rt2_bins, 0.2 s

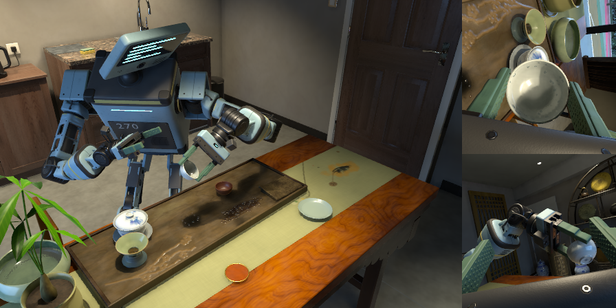R 462 152 266, 22 87 45, 97 -24 -1, 110. L 575 309 216, 54 -62 -56, -1 -67 74, 64. Camera 1524 504 799, -87 -6 -48, -7 100 0

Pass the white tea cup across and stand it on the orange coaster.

0 126 122 121 101 135 127 1 144 140 109 155 127 137 130
